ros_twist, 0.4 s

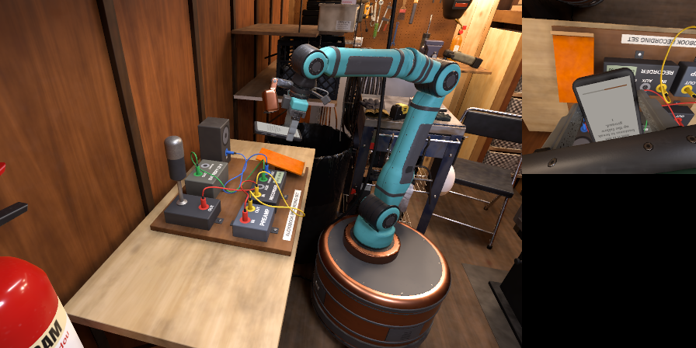R 329 395 225, 18 9 -98, -63 77 -5, 77. Camera -137 1185 596, 51 -70 -51, -80 -60 2

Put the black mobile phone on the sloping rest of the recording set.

twist: {linear: {x: 0.032, y: -0.154, z: -0.209}, angular: {x: 0.13, y: -0.01, z: -0.49}}
gripper: {position: 0.068}
